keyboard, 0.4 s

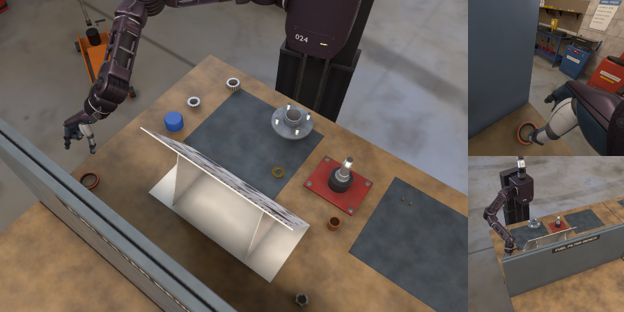R -405 835 574, -10 89 -45, -98 0 22, 40, tips 13 2 105, 13 74 108, 5 36 62, -8 34 55, -18 33 50. Base. Camera 974, 0 84 55, 100 0 0

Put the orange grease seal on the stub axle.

> f57 w1 z5 thumb 1 1 0 index -1 0 0 little 0 -1 0
